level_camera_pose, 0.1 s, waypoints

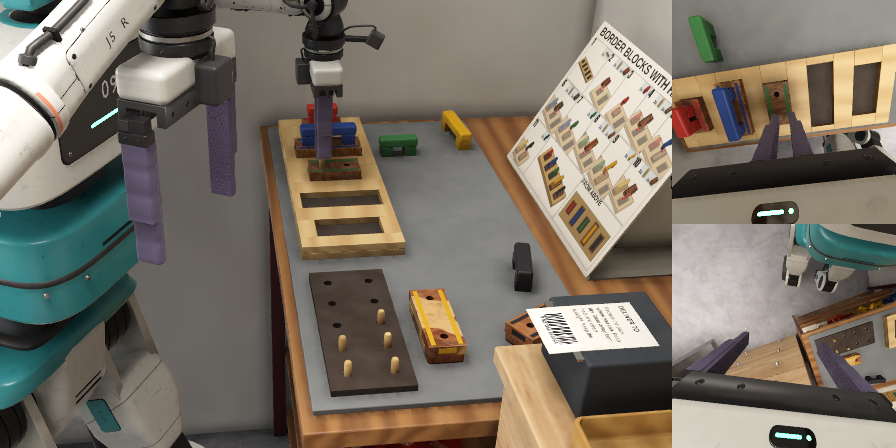R -132 437 769, 0 100 0, 36 0 93, 128. L -10 684 1439, 1 100 0, 13 0 -99, 19. Base. Camera 1591, 1 50 87, 100 -2 0
R467609442500600500536500593128 L497671610501600500513500401019 B500500500

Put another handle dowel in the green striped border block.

L499671600500600500514500401026
